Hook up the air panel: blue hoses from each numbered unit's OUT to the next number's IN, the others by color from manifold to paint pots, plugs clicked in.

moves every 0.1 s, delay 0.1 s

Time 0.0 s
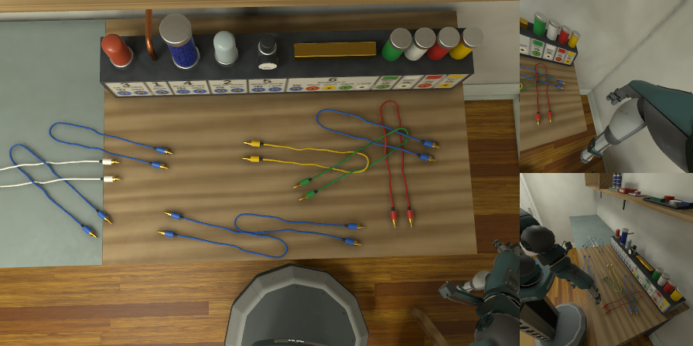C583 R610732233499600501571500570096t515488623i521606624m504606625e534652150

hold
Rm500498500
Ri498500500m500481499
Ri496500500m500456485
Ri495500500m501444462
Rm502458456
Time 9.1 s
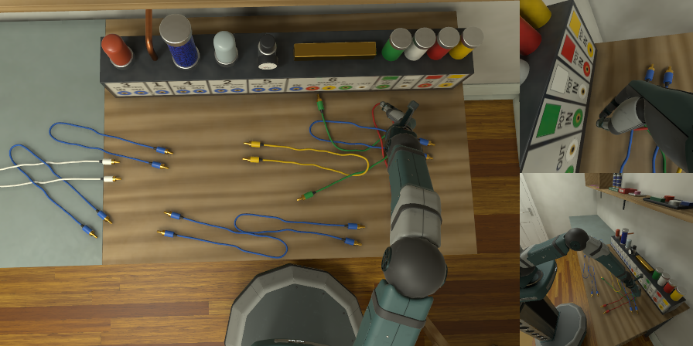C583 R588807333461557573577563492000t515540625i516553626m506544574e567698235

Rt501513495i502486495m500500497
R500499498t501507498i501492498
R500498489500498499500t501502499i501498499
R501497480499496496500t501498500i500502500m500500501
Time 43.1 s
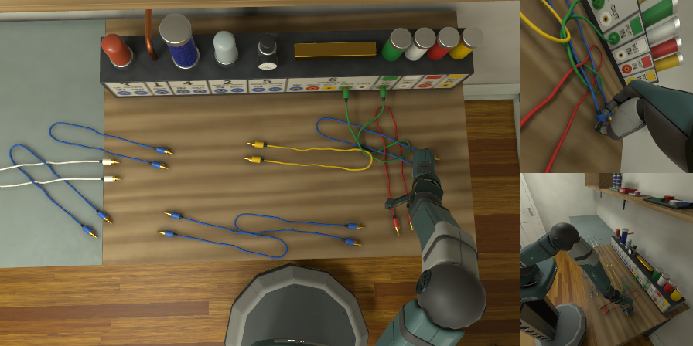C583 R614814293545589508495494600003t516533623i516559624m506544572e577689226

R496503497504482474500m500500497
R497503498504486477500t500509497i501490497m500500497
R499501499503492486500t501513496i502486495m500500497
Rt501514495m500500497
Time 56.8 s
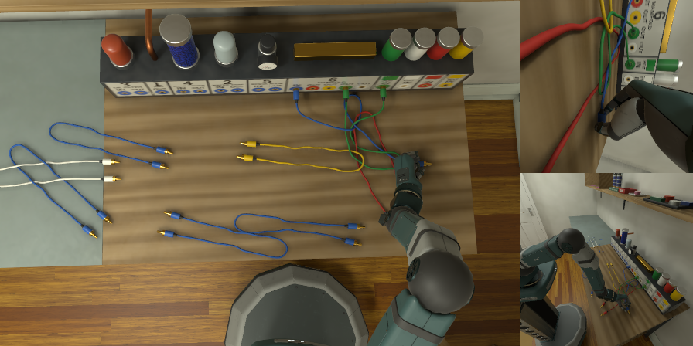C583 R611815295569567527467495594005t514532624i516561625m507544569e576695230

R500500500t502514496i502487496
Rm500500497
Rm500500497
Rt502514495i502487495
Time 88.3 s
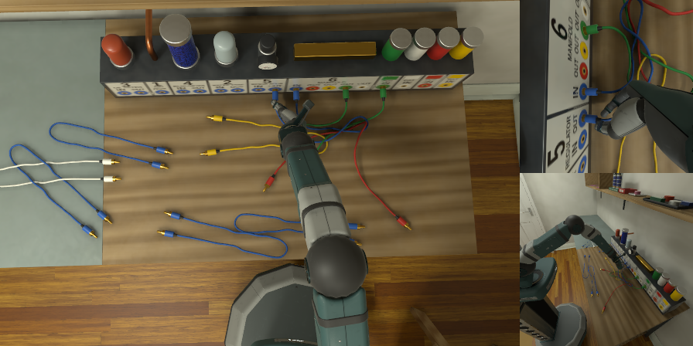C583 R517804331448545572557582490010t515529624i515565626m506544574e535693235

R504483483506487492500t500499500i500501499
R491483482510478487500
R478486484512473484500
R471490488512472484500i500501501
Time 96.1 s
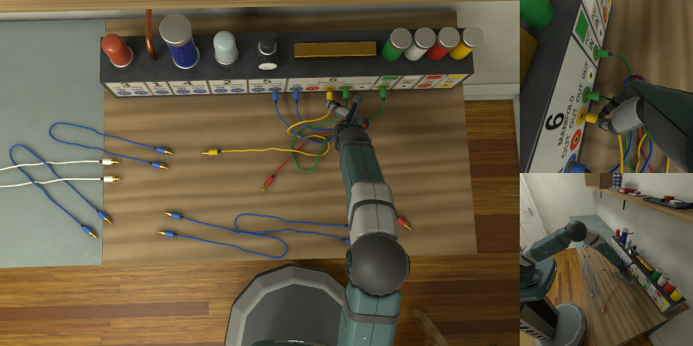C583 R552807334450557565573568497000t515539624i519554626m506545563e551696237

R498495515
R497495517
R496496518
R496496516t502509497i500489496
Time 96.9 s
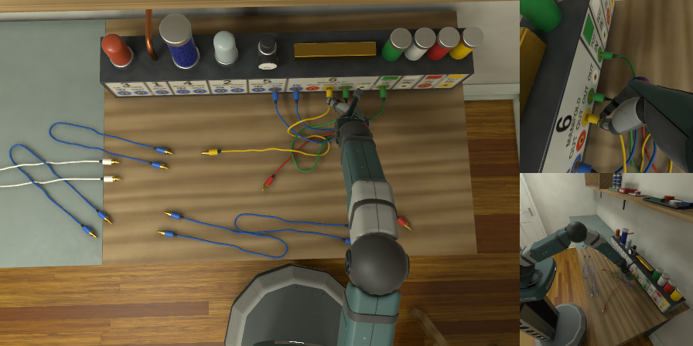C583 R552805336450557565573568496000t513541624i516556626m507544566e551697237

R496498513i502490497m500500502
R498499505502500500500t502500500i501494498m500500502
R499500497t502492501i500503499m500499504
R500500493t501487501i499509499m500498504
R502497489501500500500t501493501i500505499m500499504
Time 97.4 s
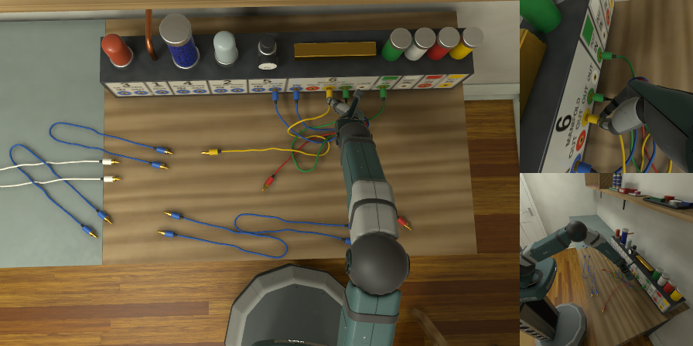C583 R552805335450557565573568496000t515538624i516557626m507543569e551695236

R508491487501499499500t500492500i499509500m500500503
R515484484501497497500t500495500m500501503
R523480474500492492500
R529478463500486487500
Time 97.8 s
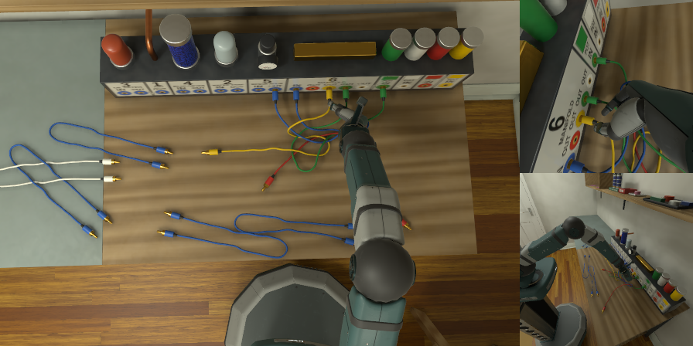C583 R557800329450558565575566499011t515528624i515566625m507543573e554687231

R531480455500481483500m500501501
R530484451500478481500
R529488449499477479500
R529490448498477479500
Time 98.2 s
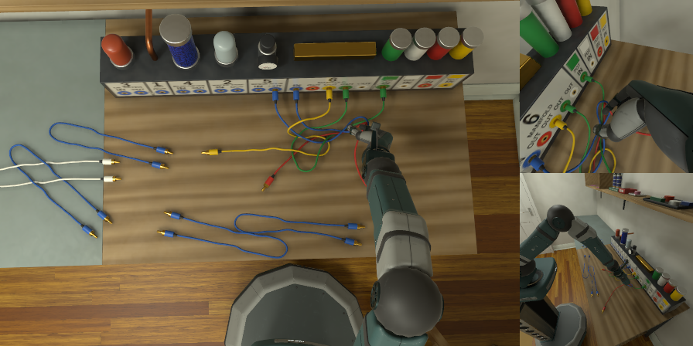C583 R569793310450570551586545522013t515527624i515567626m507544575e559674219

R530494448497478479500
R530498448496479479500
R529504449495479479500
R528508449494480478500
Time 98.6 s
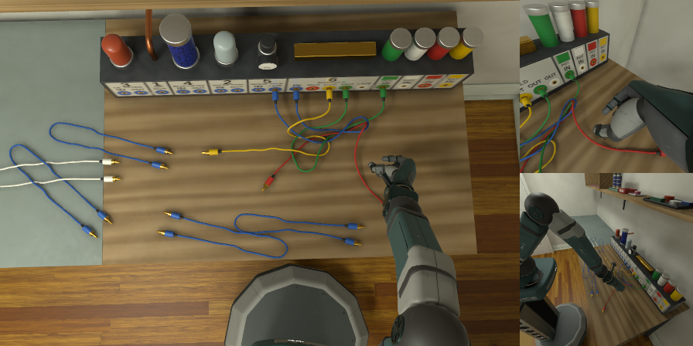C583 R582792287461586533585520548013t515527624i515567626m507544575e564667209

R529512449494481479500
R528515450493482479500
R525519455493484481500
R522523461493486483500
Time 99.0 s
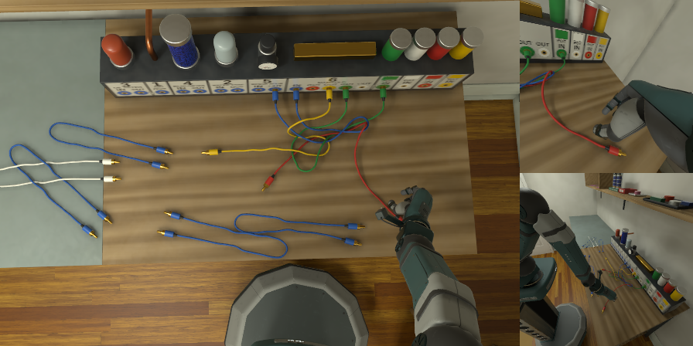C583 R594797266482597518573501568013t515527624i515567626m507544575e570666205

R515525475495490488500
R507523489497494494500
R502514497
R501505499
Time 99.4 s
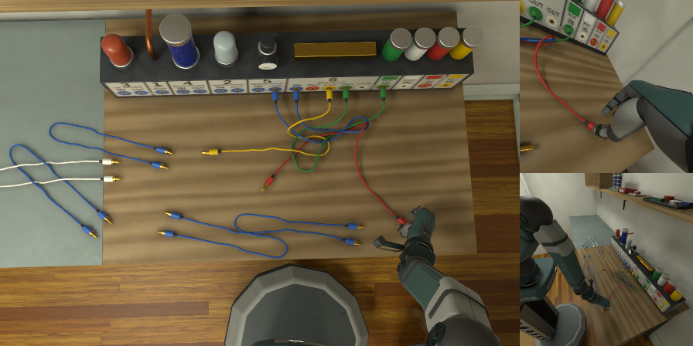C583 R599807257494599510563496577013t515527624i515567626m507544575e575671209

R501500499500500500500
hold
R500501500
R499508500499498499500
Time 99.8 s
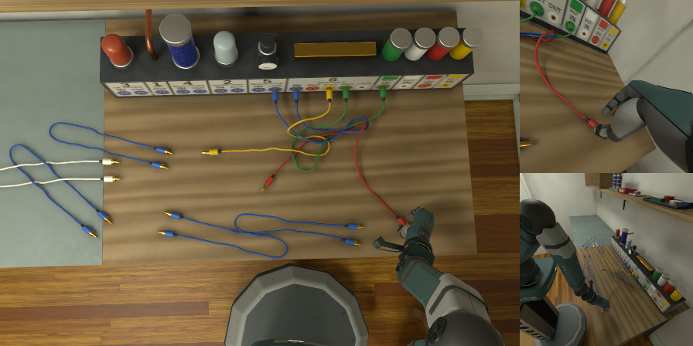C583 R599808257495599510563496577013t515527624i515567626m507544575e575671209

R499516500498496497500
R499519500498496498500
R500516500t500501500i500498500
R500509500t501505499i501494499m500500499
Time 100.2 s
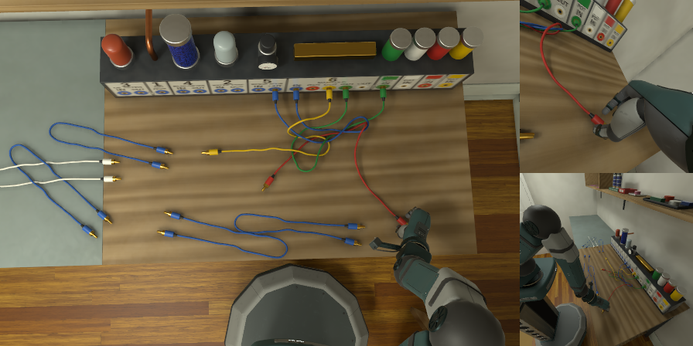C583 R599814257497600507560496580013t515527624i515567626m507544575e578677214

Rt500503500i500496500
R500502500t501507499i501494499
Rt501513497i502489497m500500497
Rt502518494i503484494
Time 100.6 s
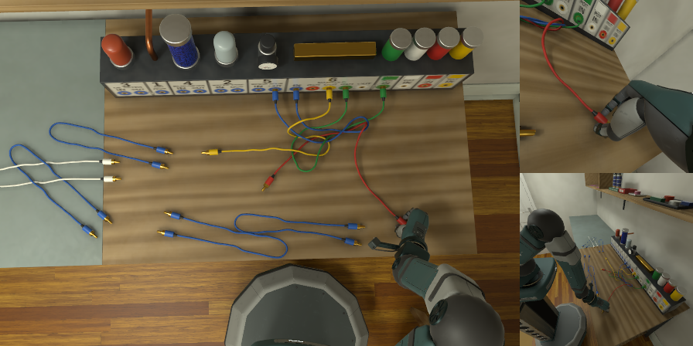C583 R599815257497600507560496580006t515531624i516561625m507544574e578677215

R500501500500499499500t499498501i499503501m499500501
R500501501498493495500t499496501i498505501
R499501501495485490500i498505501
R497501501493479485500t499495501m500500501
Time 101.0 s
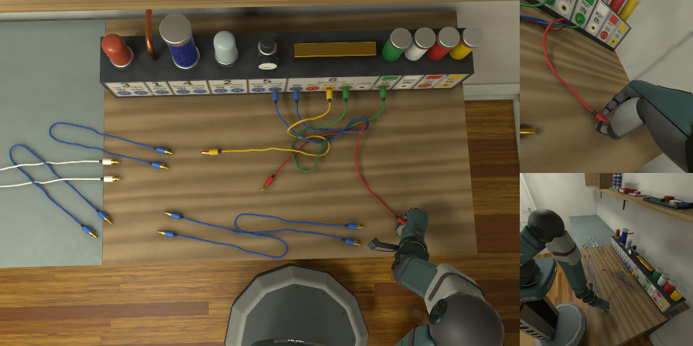C583 R599815257501600505554495584005t517533624i515563625m506544574e578677215

R496502500493475482500t498495501i499500500
R496502500494474480500t497494502i500499500
R496503499495474479500
R496504499496476478500t496494502
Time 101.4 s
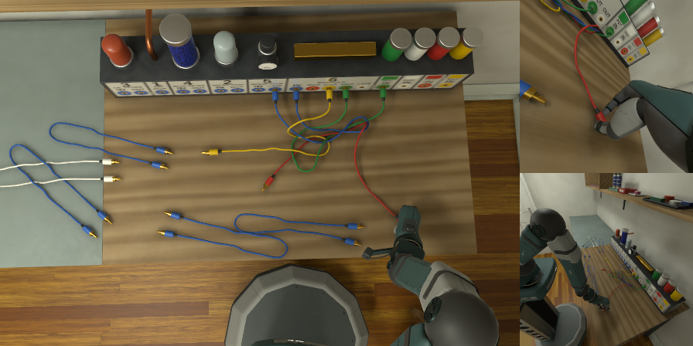C583 R599814257526597501521494598007t516532624i515564626m506544574e576678217

R496505498498477477500
R496505498501478475500
R496505498503480474500
R496504498504483476500t501498500
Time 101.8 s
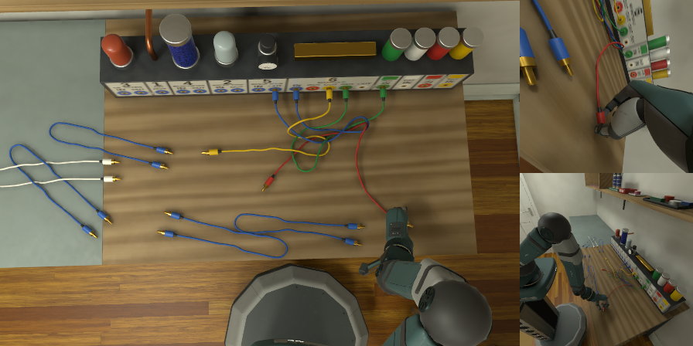C583 R598815257555583512487494599011t512528625i515564626m506544574e576684222

R496504498504487479500t502508500
R498502499503492487500t503510499
Rt502506499i500499500
Rt503508497i502491497m500500499
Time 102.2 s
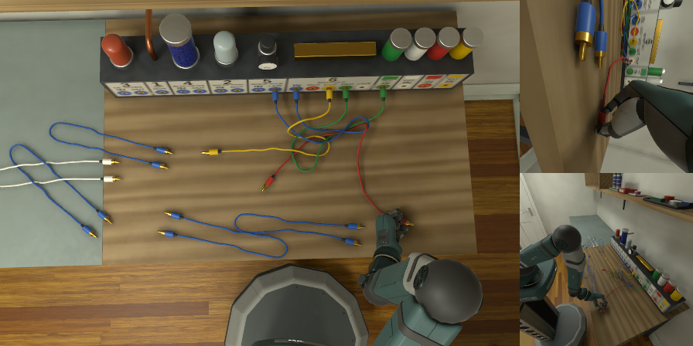C583 R598815257570567525470495595007t513532626i515564626m506544574e578691227

Rt502511496i502485495m500500497
Rt501508497i501489497
Ri501492498m500500497
Rm500500497
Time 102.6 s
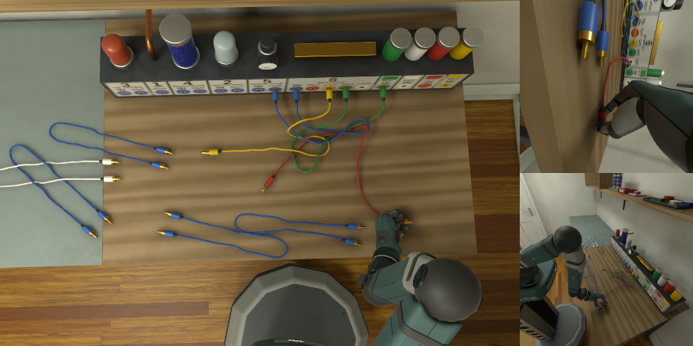C583 R598815257570567525470495595005t514532624i516561625m506544572e577691227

Ri501493498m500500497
Rm500500497
hold
R500498500t501509498i501492498m500500497
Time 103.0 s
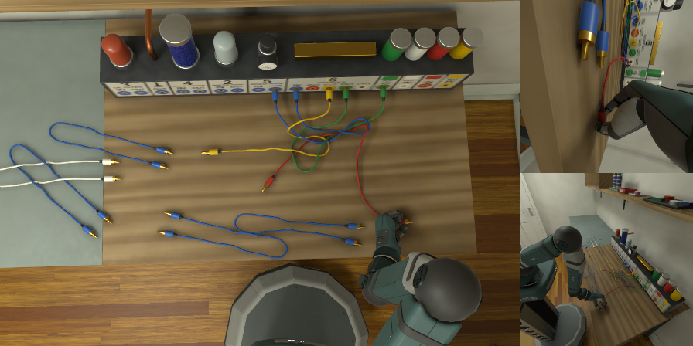C583 R598815257570567525470495595005t514532624i516561625m506544568e577691227

R500487501498498498500t501510498i501491498m500500497
R501474506495495495500m500500497
R504467520489488489500t501510497m500500497
R507467535483482483500
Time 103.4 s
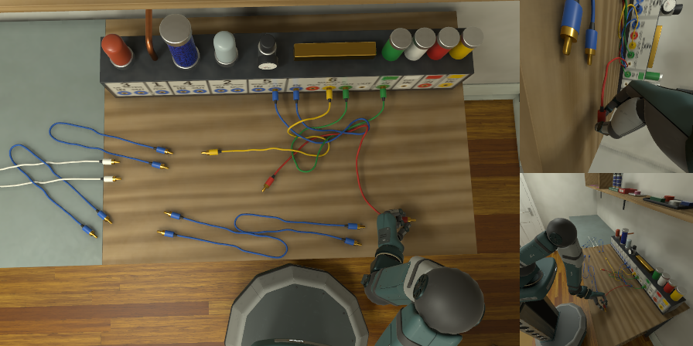C583 R599807260573563526463505593005t513532625i515561625m506544564e573681221

R510472546480478481500t502512496i502490496m500501498
R511477550480477480500t502514496i502488496
R511482552481476480500t502516495i502486495
R511486552481476481500t502518494i502484494
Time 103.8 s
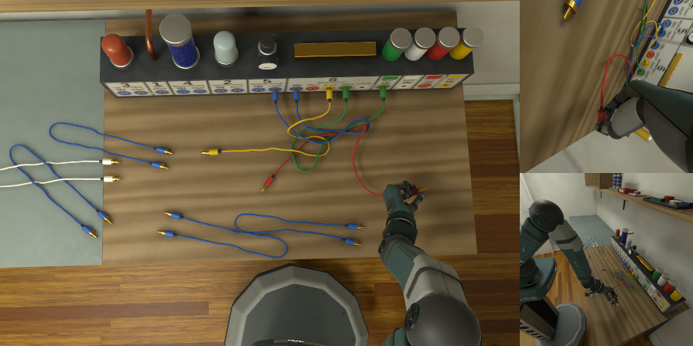C583 R604796281580549536442542570004t513533624i516560625m506545563e567673215

R511492553481475482500t503520493i503482493
R512498553481474482500t504522492i503481492
R513504554482473482500
R513508554482472483500
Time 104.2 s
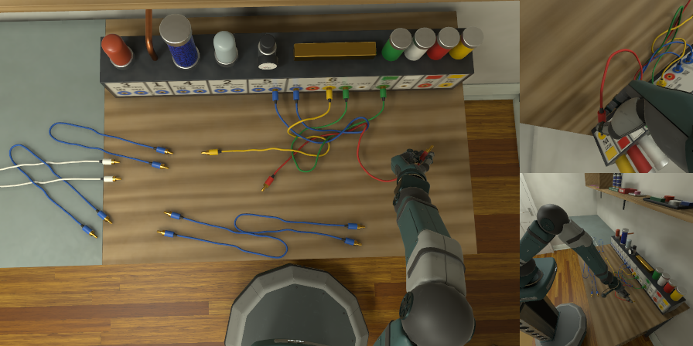C583 R609794304575540553439573532003t511533624i516559624m506545562e568679221

R513512555483472484500
R512515554485474486500
R509518548489479490500
R505520540493486494500
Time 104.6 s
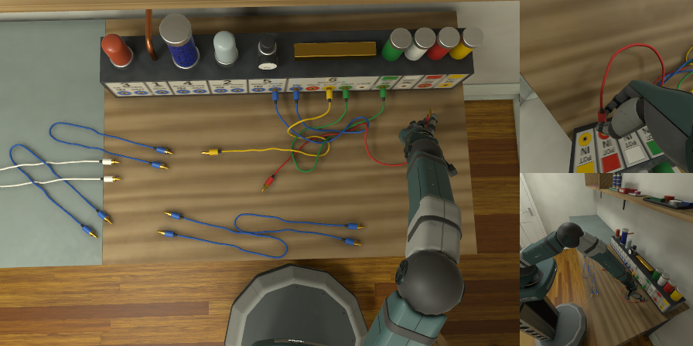C583 R614800326561540569450586493003t511533624i516559624m506545562e571695232

R501519531497492496500
R500516522499496498500
R500509512t506522492
Rt506516495i502488496
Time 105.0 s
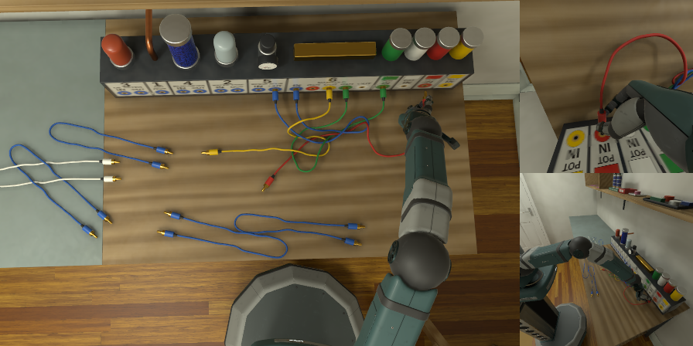C583 R614807336556541572454588486003t511533624i516559624m506545562e572707238

R499500500t506510497i501494498
hold
Rt503510497
R500500500500500500500i501492498
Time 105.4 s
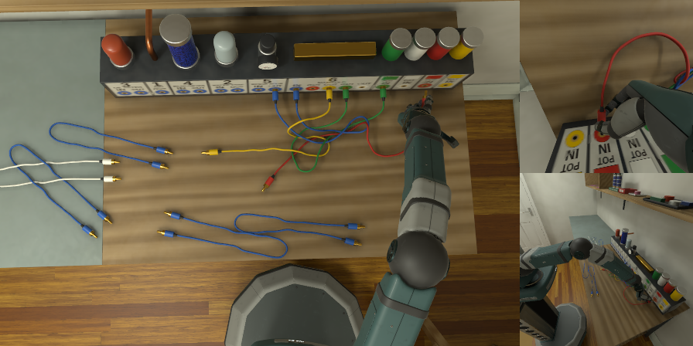C583 R614807336556541572454588487004t515533624i516561625m506545562e572707238

hold
hold
R499501505
R498501509
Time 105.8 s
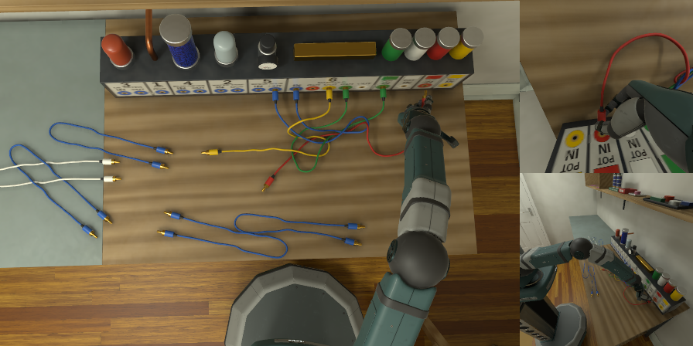C583 R614807337556541572454588487004t515533624i515561625m506545562e572708238

R499501510499499500500t500509498i501491497
R500499508497498500500
R501498506495497500500
R501497505493496500500
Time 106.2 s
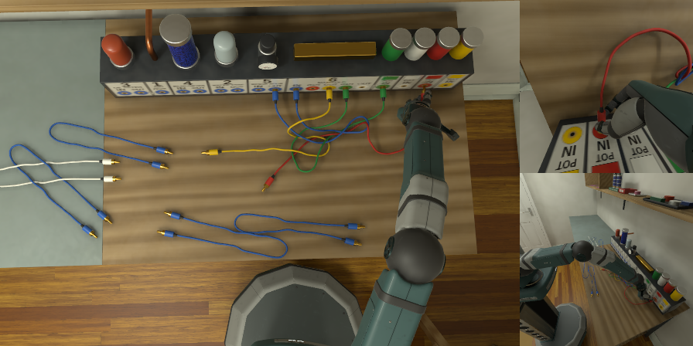C583 R613807340554544572454587482004t514533625i516560625m506545562e572712239

R502497503491494500500
R502496503490494500500t501512497i502489497
R502497504493496500500t501514496i502487496
R502498505t501516495i503485495
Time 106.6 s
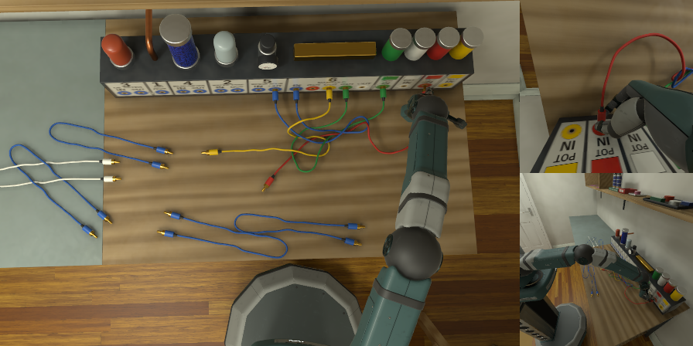C583 R614806341549552570455584468004t515534625i516560625m506545562e572717240

R501499505t500517494i503482493
R500500506t500519493i503480492
R500500507i503479491
R500500508t500519493
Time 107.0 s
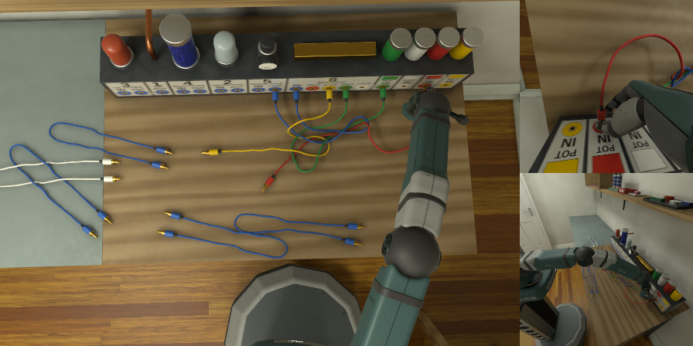C583 R614806342549553569455583468002t515535624i516560625m506545562e572719241

R500500506
Ri504480492
hold
hold
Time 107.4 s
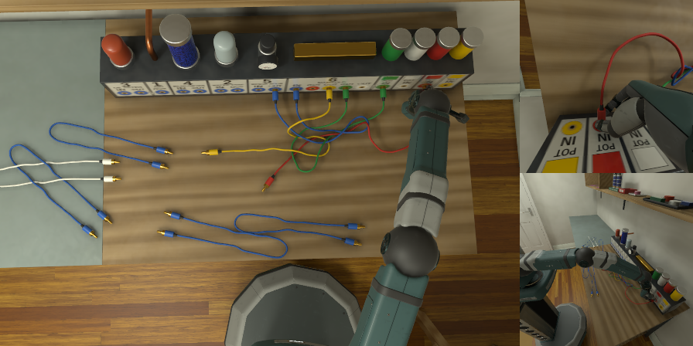C583 R614806343549553569455583468002t516535624i518561625m506545562e572720241

R500500503t499514495i501484494
R500500500501500500500t499505499i499494499
R500501495504501499500t499499500i499501500
R500502489507503499500t500499500
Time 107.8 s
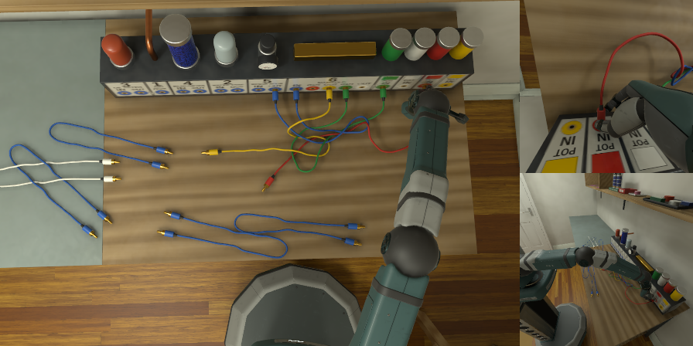C583 R614806342550551570456584470004t516534624i517562626m506545562e572717241

R500504481511506499500
R499503476512507499500
R499502483508504499500
R499501493503502500500i500498500
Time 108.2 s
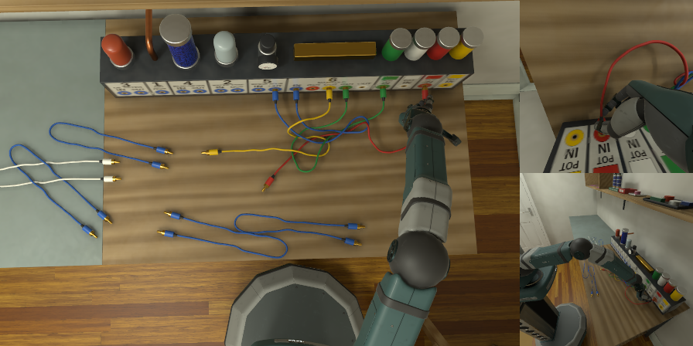C583 R614807335555540573455588486005t516534624i517562625m506545562e572706237

Rt500498500i500499500m500499505
R500500500500500500500t500497500i499500500m500499506
Rm500500506
Ri499501500m500500503
